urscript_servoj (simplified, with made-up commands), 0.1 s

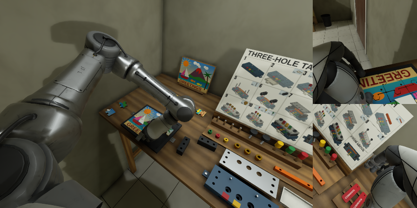R joints 49 116 -53 118 -79 42 -165, 479 -428 1049, 0 0 -100, 99 14 0, 104, tips 9 -10 133, 25 112 135, 7 113 135, -11 113 131. L joints 86 48 -101 120 111 -100 -94, 442 269 859, 11 54 -83, 98 -19 0, 21, tips 15 -24 122, 17 -74 124, 7 -48 70, -11 -46 62. Torso joints 678. Base. Head 28 42. Camera 128 37 1384, 66 35 -67, 47 -88 0
right: servoj([0.8529, 2.0254, -0.9233, 2.0539, -1.3852, 0.7296, -2.8833])
right: rq_move(0)
right: set_thumb([0.009, -0.010, 0.133])
right: set_index([0.025, 0.112, 0.135])
right: set_middle([0.007, 0.113, 0.135])
right: set_ring([-0.011, 0.113, 0.131])
left: servoj([1.5014, 0.8352, -1.7664, 2.0916, 1.9411, -1.7531, -1.6345])
left: rq_move(203)
left: set_thumb([0.015, -0.024, 0.122])
left: set_index([0.017, -0.074, 0.124])
left: set_middle([0.007, -0.048, 0.070])
left: set_ring([-0.011, -0.046, 0.062])
set_torso([0.678])
set_base([0.000, 0.000, 0.0000])
set_head([0.4843, 0.7291])

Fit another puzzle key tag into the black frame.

left: rq_move(197)
left: set_thumb([0.015, -0.022, 0.122])
left: set_index([0.017, -0.076, 0.124])
